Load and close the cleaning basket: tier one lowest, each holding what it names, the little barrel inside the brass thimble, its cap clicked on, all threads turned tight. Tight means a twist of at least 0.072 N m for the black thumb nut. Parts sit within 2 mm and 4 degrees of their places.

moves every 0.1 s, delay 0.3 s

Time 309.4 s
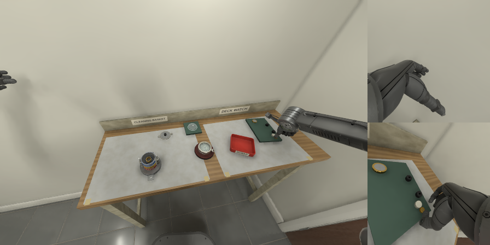C544 R624620354500600500585500553012t515522590i514556591m506537562r492534555l482533550e622548272 L373536337555522581583497444080t513510603i518411604m503410605r489410602l476412586e374564224

R500507500
R500506499
R500507499
R500507499
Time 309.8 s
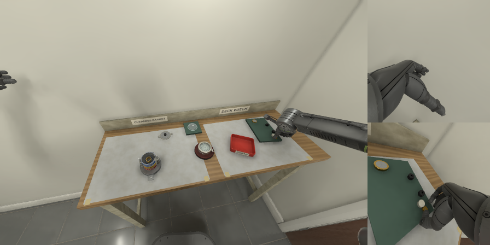C544 R623622354500600500585500553012t515522590i514556591m506537562r492534555l482533550e622549273 L373536337555522581583497444080t513510603i518411604m503410605r489410602l476412586e374564224

R500507499
R500506499
hold
R500499499i500501501
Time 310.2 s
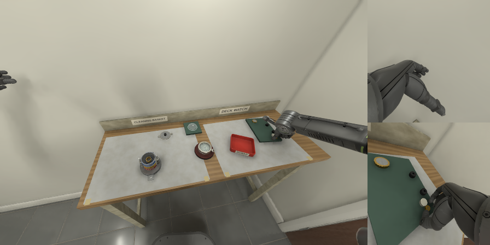C544 R623625354500600500585500553012t515522590i514556591m506537562r492534555l482533550e622549274 L373536337555522581583497444080t513510603i518411604m503410605r489410602l476412586e374564224

hold
hold
hold
hold
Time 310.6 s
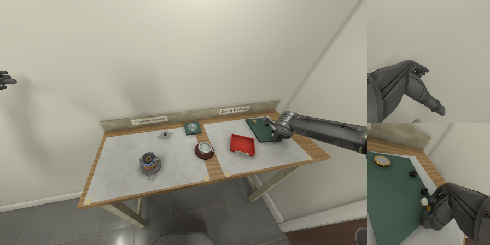C544 R623625354500600500585500553012t515522590i515557591m506537562r492534555l482533550e621550274 L373536337555522581583497444080t513510603i518411604m503410605r489410602l476412586e374564224

Ri499501501
Rt500502500i500498500
Rt500505500i500495500
R501499498
Ri501495500
Ri501495500
Rt500501500i501495500
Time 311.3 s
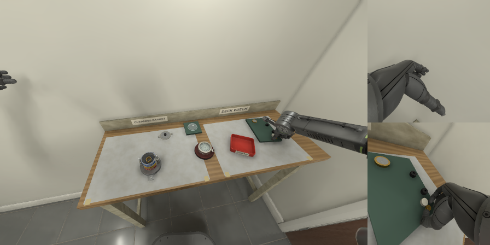C544 R623625354500600500585500553008t515525590i515554592m506537562r492534555l482533550e621550274 L373536337555522581583497444080t513510603i518411604m503410605r489410602l476412586e374564224

Rt500501500i500495500
Ri500499500
Rt500500499i500498499r500500499
Rt500501499m500500498r500500497l500500498
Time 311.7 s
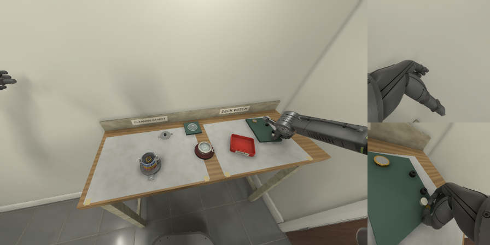C544 R623625354500600500585500553003t515527590i516549592m506537562r492534555l482533550e622550273 L373536337555522581583497444080t513510603i518411604m503410605r489410602l476412586e374564224

Rt500502499i500496499m500500497
hold
Rm500500497r500500498l500500498
Rt500503499
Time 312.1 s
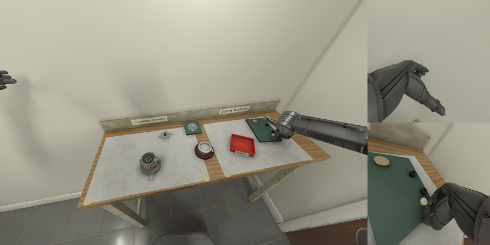C544 R623625354500600500585500553003t515527590i515548592m506537561r492534554l482533549e622550273 L373536337555522581583497444080t513510603i518411604m503410605r489410602l476412586e374564224

Ri501497498l500501498
Rr500501499
hold
hold
R500491499
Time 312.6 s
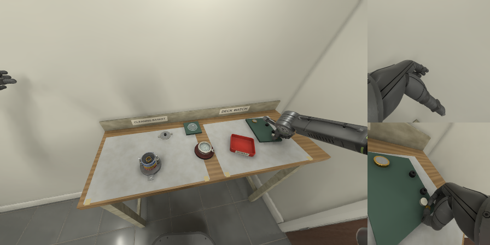C544 R623625354500600500585500553003t514527590i515547592m506537558r492534551l482533547e622550273 L373536337555522581583497444080t513510603i518411604m503410605r489410602l476412586e374564224

R500480499
R497463498502497499500
R491451497504493497500
R479445493507489496500
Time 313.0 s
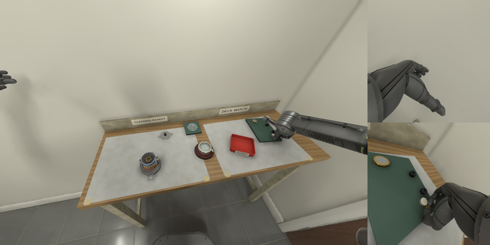C544 R623624354500600500585500553003t514527590i516547592m506537557r492535551l482534546e622550273 L373536337555522581583497444080t513510603i518411604m503410605r489410602l476412586e374564224

R466448490509486494500
R452458487510484494500
R442469485511482493500t501504499i500497499m500500499e504495488
R437480483511481493500r500500499
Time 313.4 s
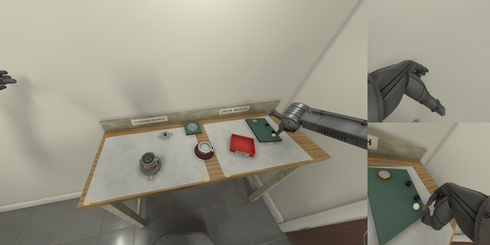C544 R621611353502600504581496558002t514527590i516547592m506537557r492535551l482534546e624547267 L373536337555522581583497444080t513510603i518411604m503410605r489410602l476412586e374564224

R435488482511481494500i500496498
R436494482511480495500m500500499l500500499
R436498482511480495500
R436500482510479496500
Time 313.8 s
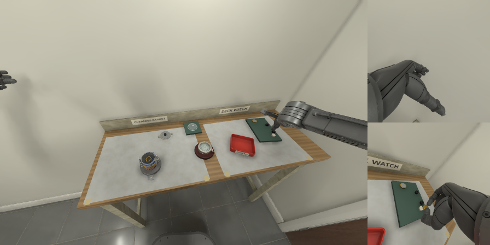C544 R604598349508598517568482571002t515528591i515547592m506537557r492535551l482534546e627546262 L373536337555522581583497444080t513510603i518411604m503410605r489410602l476412586e374564224

R435501482509478496500e490497521
R434501483505477497500
R434501483503476498500
R434501483500476499500
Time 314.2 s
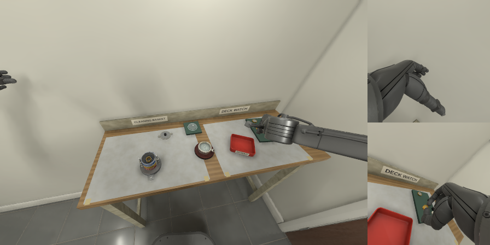C544 R583597344509595531549468581002t515528591i515547592m506537556r492535550l482534545e626546265 L373535337555522581583497444080t513510603i518411604m503410605r489410602l476412586e374564224

R435501483500476499500e481491532
R435501483499476499500
R435500483500476499500
R435500483500476499500
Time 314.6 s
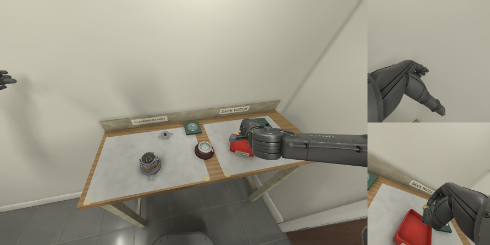C544 R561597339503593538525463589002t515528591i515547592m506537556r492535550l482534545e622545273 L373536337555522581583497445080t513510603i518411604m503410605r489410602l476412586e374564224

R435500483500476499500e467493536
R435500484498476499500e464490535
R435500484496477498500e458488535
R436500485493477497500e458487531
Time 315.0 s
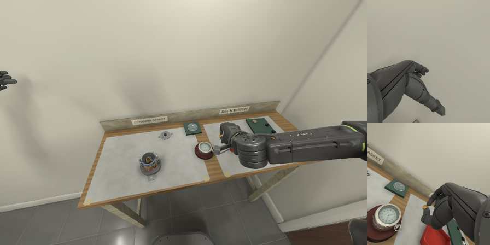C544 R539597334495593537499463593002t515528591i515547592m506537556r492535550l482534545e613542285 L373536337555522581583497445080t513510603i518411604m503410605r489410602l476412586e374564224

R437499485492478496500e454485529
R437499485490479495500e451482526
R436499485489480494500e447483525
R435500485489480493500e444485522
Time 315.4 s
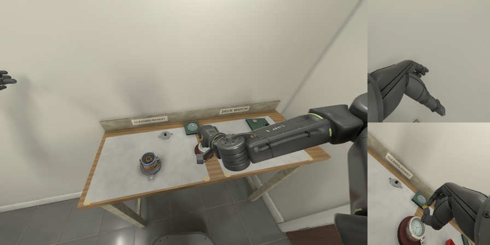C544 R517597328488594532474466590002t515528591i515547592m506537556r492535550l482534545e600539297 L373536337555522581583497445080t513510603i518411604m503410605r489410602l476412586e374564224

R434501486489481493500e439485518
R436504486490482493500
R440507486491484493500
R448510487492486494500
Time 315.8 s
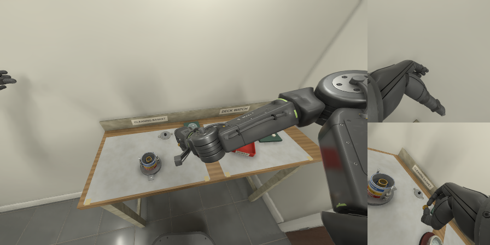C544 R495598323489598517451480585002t515528591i515547592m506537556r492535550l482534545e583533305 L373536337555522581583497445080t513510603i518411604m503410605r489410602l476412586e374564224

R457514490494489495500
R468520492495491497500e465511505
R477525495497493497500e471514504
R487526496498495498500e482515504
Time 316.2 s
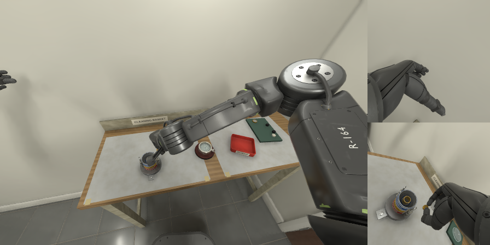C544 R475600318496600505434494575002t515528591i515547592m506537556r492535550l482534545e563530310 L373536337555522581583497445080t513510603i518411604m503410605r489410602l476412586e374564224

R494522498e489514503
R499513499
R501506499
Rm500500501l501500501
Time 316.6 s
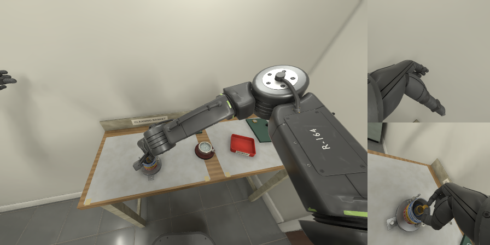C544 R466607316501600500428500569002t515528591i515547592m506537556r492535550l482534545e553534311 L373536337555522581583497445080t513510603i518411604m503410605r489410602l476412586e374564224

R501500499r500500501
hold
hold
hold
hold
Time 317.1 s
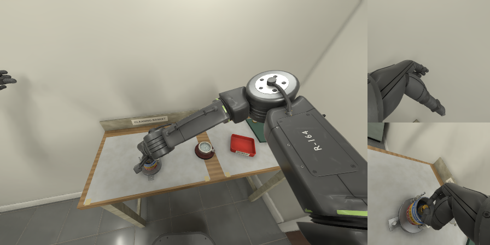C544 R465611316501600500427500568002t515528591i515547592m506537557r492535550l482534546e552537312 L373536337555522581583497444080t513510603i518411604m503410605r489410602l476412586e374564224

hold
R502499499
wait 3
R501499499499500501500
R502499500496500504500
R503500501493500507500
R503500502490500510500
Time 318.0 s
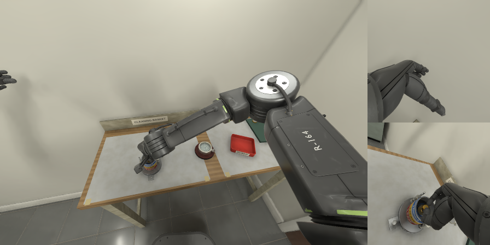C544 R466611316501600500427500568002t515528591i515547592m506537557r492535551l482534546e552537312 L373536337555522581583497444080t513510603i518411604m503410605r489410602l476412586e374564224

R503500502489500511500
R503500502489500511500
R503500502489500511500
hold
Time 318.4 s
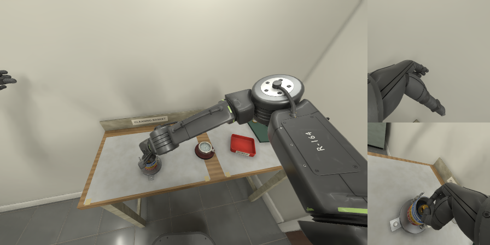C544 R466611316493599492427500568002t515528591i515547592m506537557r492535551l482534546e556539312 L373536337555522581583497444080t513510603i518411604m503410605r489410602l476412586e374564224

R502500500
R501501499
R501503499
R501504499
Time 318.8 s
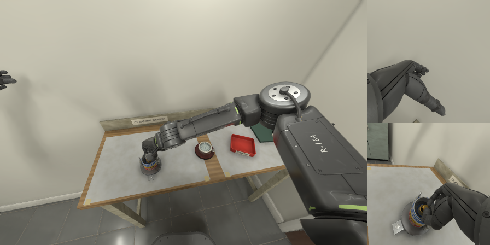C544 R466611317482597481427500568002t515528591i515547592m506537557r492535551l482534546e562543312 L373536337555522581583497444080t513510603i518411604m503410605r489410602l476412586e374564224

R501504499
R501504499
R501504499
R501504499
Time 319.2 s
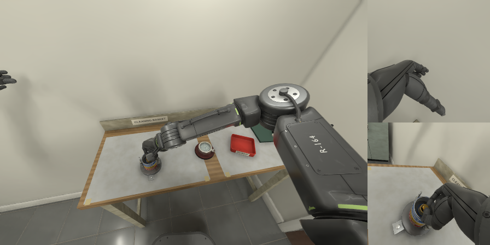C544 R466612317482596481427500568002t515528591i515547592m506537557r492535551l482534546e563544312 L373536337555522581583497444080t513510603i518411604m503410605r489410602l476412586e374564224

R501504499
R501499499
hold
hold
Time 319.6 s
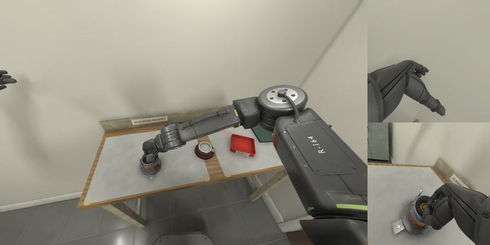C544 R466613317482596481427500568002t515528591i515547592m506537557r492535551l482534546e563545312 L373536337555522581583497444080t513510603i518411604m503410605r489410602l476412586e374564224

hold
hold
hold
Rt500502499i501498499
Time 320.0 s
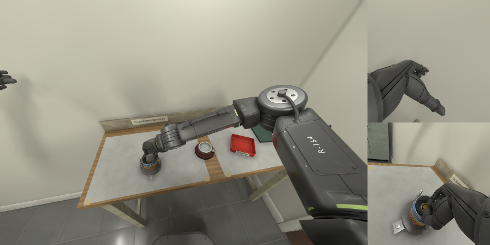C544 R466613317482596481427500568002t515528591i515547592m506537557r492535551l482534546e563545312 L373536337555522581583497444080t513510603i518411604m503410605r489410602l476412586e374564224

Rt500501500i500499500
R501499499t500499500i500501500
Rt500498500i499502500
Rt500497500i499503500
Rt500496500i499504500
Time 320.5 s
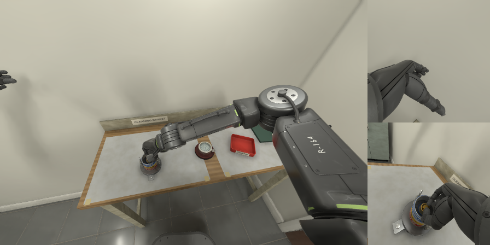C544 R466613317482596481427500568002t515528591i516547592m506537557r492535551l482534546e563545312 L373536337555522581583497444080t513510603i518411604m503410605r489410602l476412586e374564224

hold
Rt500497500i500503500
hold
Ri500502500
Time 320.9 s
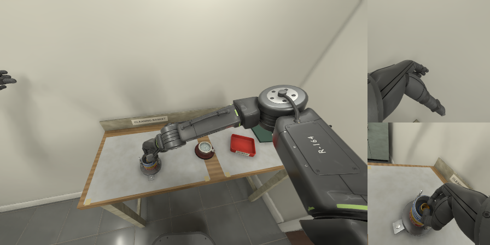C544 R466613317482596481427500568005t515525591i515549592m506537557r492535551l482534546e563545312 L373536337555522581583497444080t513510603i518411604m503410605r489410602l476412586e374564224

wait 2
Rt499501500m499500506r500499505l500499504
R501499499t500502499i500498499m500500505r500499504l500499503
R501495499t500503499i500497499m500500501r500500501l500500501
R500488499502500498500m500500497r500500498l500500498
R500479499505500496500t500501501i500502501m500500501r500500501l500500501
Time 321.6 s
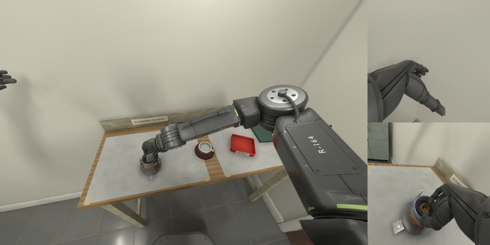C544 R466613317482596481427500568008t515523590i515552591m506537558r492535552l482534547e563545312 L373536337555522581583497444080t513510603i518411604m503410605r489410602l476412586e374564224

R500471500509500492500m500500502
R501470507511500490500l500500501
R502477517512500489500m500500502l500500501e484469495
R503487524511500490500
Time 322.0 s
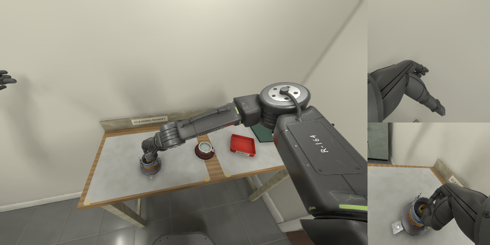C544 R466610317484597483427500568005t515526590i515550591m505536559r492534553l482533548e562543312 L373536337555522581583497444080t513510603i518411604m503410605r489410602l476412586e374564224

R503495523508500492500
R503498517505500495500
R502499509
hold
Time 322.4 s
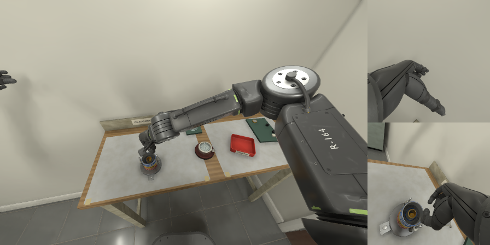C544 R467602322495600495427500568006t515526591i515553592m505536562r492534555l482533550e558533311 L373536337555522581583497444080t513510603i518411604m503410605r489410602l476412586e374564224

hold
hold
hold
hold
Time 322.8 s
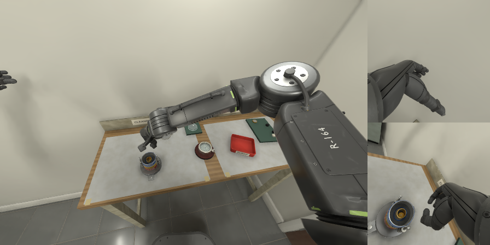C544 R467602327500600499427500568006t515526591i515553592m505536563r492534555l482533550e556532310 L373536337555522581583497444080t513510603i518411604m503410605r489410602l476412586e374564224

hold
Rt502501500i499502501
Rt519510502i499513507m499501512r500499504l500500501
Rt534525496i500540506m498521536r499504525l500500512
Rt537539485i504556495m498564539r496537545l495514532
Rt522546474i506552484m499589511r490579529l485550533
Rt502542471i507531483m500574488r491580506l483568511
Rt492527482i505512490r499556482l486555493
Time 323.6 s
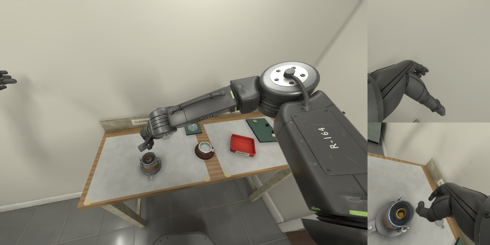C544 R467602327499600499427500568009t539539592i514577600m504543587r493533570l482532556e556532310 L373536337555522581583497444080t513510603i518411604m503410605r489410602l476412586e374564224

Rt492512491i502498502m500506495r502514492l496523489
Rt496497503i496481515m500483512r502498502l500507494
Rt495483510i492455524m500442516r503467515l502489507
Rt487470512i493434518m501418489r505430500l509454508
